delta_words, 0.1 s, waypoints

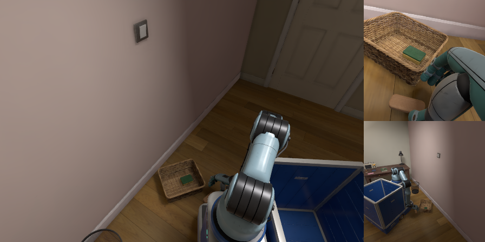R 242 1324 693, -29 94 -19, -55 0 84, 62, tips 18 16 148, 25 96 150, 4 97 149, -15 97 145, -33 99 130. Camera 1460, 1 70 72, 100 -1 0

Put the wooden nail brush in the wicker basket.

R left 8 down 53 near 2 tipaway 0 close 5t500505500i500496500m500497500r500496500l500496500
